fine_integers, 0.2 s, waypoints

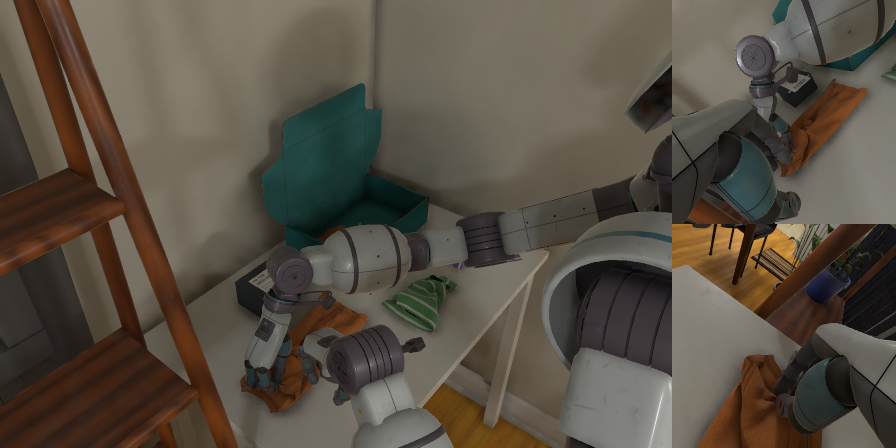R 643 283 22, 1 -10 -99, -9 99 -10, 0, tips 22 56 148, 30 70 153, 6 71 152. L 467 298 166, 9 -2 -100, -97 24 -9, 39, tips 21 -28 153, 30 -88 155, 6 -88 154. Base. Camera 7 776 999, 55 -60 -58, -74 -67 -1
64274,28287,2230,-1396,31284,-1578,0,2192,5644,14830,3012,7041,15255,564,7065,15154,46678,29769,16561,-18990,24341,-1103,3938,2110,-2827,15306,2994,-8805,15482,566,-8806,15447,0,0,0

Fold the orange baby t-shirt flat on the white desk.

64273,28187,2193,-1393,31286,-1577,0,2319,6495,14544,2912,6141,14955,568,6964,15103,46677,29774,16559,-18991,24341,-1103,3922,2130,-2817,15311,2990,-8812,15479,570,-8813,15443,13,3,-1
